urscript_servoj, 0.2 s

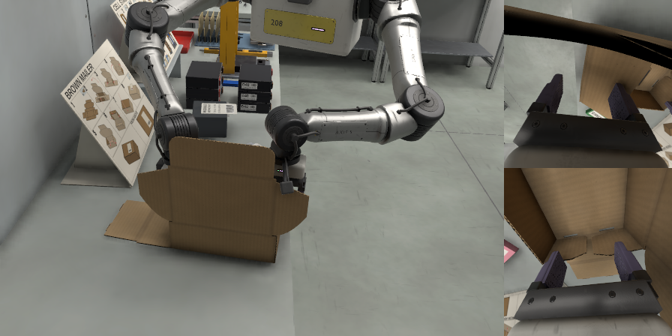R joints 82 14 -111 63 94 -65 -53, 626 -96 88, 1 0 -100, 98 20 1, 80. L joints 60 25 -67 82 61 -95 63, 580 131 129, 0 0 -100, 21 -98 0, 76. Torso joints 378. Base. Camera 1438 373 762, -80 -29 -53, -37 93 5
servoj([1.4296, 0.2510, -1.9447, 1.0934, 1.6325, -1.1413, -0.9182]) # right
rq_move(39) # right
servoj([1.0436, 0.4317, -1.1653, 1.4336, 1.0728, -1.6566, 1.0909]) # left
rq_move(50) # left
set_torso([0.378])
set_base([0.000, 0.000, 0.0000])

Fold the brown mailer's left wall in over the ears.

servoj([1.4187, 0.2497, -1.9490, 1.0929, 1.6303, -1.1351, -0.9172]) # right
rq_move(38) # right
servoj([1.0179, 0.4214, -1.1753, 1.4070, 1.0518, -1.6214, 1.0787]) # left
rq_move(12) # left
set_base([0.000, 0.000, -0.0001])
